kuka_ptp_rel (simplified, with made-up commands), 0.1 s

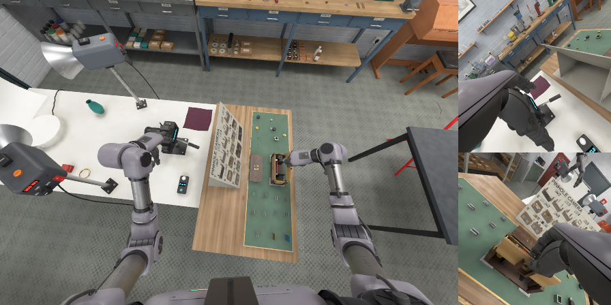R joints 8 28 87 68 -90 -86, 432 -341 156, 6 5 -100, 7 100 5, 0, tips 14 40 124, 21 55 125, 5 54 125, -12 43 56, -28 40 51. L joints 8 10 122 21 -94 -10, 480 270 319, 0 0 -100, -94 34 0, 96, tips 15 12 123, 26 -105 124, 5 -106 125, -16 -106 122, -40 -102 103. Torso joints 732. Base. Head -3 69. Camera 216 -3 939, 36 -2 -93, -5 -100 0

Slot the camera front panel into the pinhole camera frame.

R: PTP_REL {A1 0.59, A2 -0.28, A3 -1.06, A4 -0.04, A5 -0.40, A6 -0.25}
